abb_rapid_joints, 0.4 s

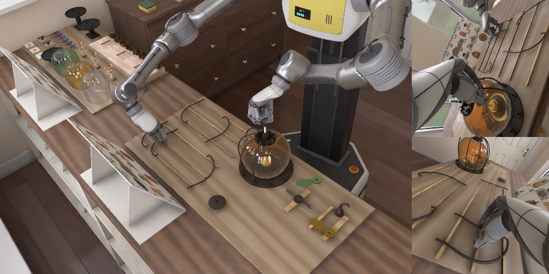R joints 53 41 -51 40 110 -79 -77, 664 -353 801, -24 5 -97, 21 98 0, 8, tips 17 34 122, 18 68 124, 7 47 80, -11 44 71. L joints 83 39 -115 132 12 -75 90, 506 24 938, 26 21 -94, -75 66 -6, 0, tips 19 -43 122, 20 -59 124, 7 -47 70, -11 -40 65. Torso joints 788. Base. Camera 1386 620 1903, -51 -51 -69, -63 77 -10
T_ROB_R: MoveAbsJ [53.4,40.7,-51.3,40.0,110.1,-79.0,-77.2], vmax, fine, tool0;
T_ROB_R: g_MoveTo 7.6;
T_ROB_R: Set_thumb [16.9,33.6,122.3];
T_ROB_R: Set_index [18.0,68.2,123.8];
T_ROB_R: Set_middle [7.1,46.6,80.1];
T_ROB_R: Set_ring [-11.3,43.8,71.1];
T_ROB_L: MoveAbsJ [83.1,39.2,-114.9,132.1,11.6,-74.5,90.1], vmax, fine, tool0;
T_ROB_L: g_MoveTo 0.0;
T_ROB_L: Set_thumb [18.5,-43.5,121.7];
T_ROB_L: Set_index [20.2,-58.8,123.7];
T_ROB_L: Set_middle [7.1,-47.1,69.5];
T_ROB_L: Set_ring [-10.7,-40.0,65.3];
Set_torso [787.8];
Set_base [0.0,0.0,0.0];

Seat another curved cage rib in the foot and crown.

T_ROB_R: MoveAbsJ [53.4,40.7,-51.4,40.2,110.1,-79.0,-77.1], vmax, fine, tool0;
T_ROB_R: Set_thumb [17.3,34.2,122.3];
T_ROB_R: Set_index [18.7,68.2,123.8];
T_ROB_R: Set_middle [7.1,46.7,80.3];
T_ROB_R: Set_ring [-11.3,43.6,70.6];
T_ROB_L: MoveAbsJ [83.1,38.5,-115.5,131.8,11.7,-75.3,91.3], vmax, fine, tool0;
T_ROB_L: g_MoveTo 0.4;
T_ROB_L: Set_thumb [20.5,-52.3,118.2];
T_ROB_L: Set_index [21.2,-49.3,118.3];
T_ROB_L: Set_middle [7.1,-47.1,69.4];
T_ROB_L: Set_ring [-10.7,-39.9,65.3];
Set_base [-0.2,-0.2,0.0];
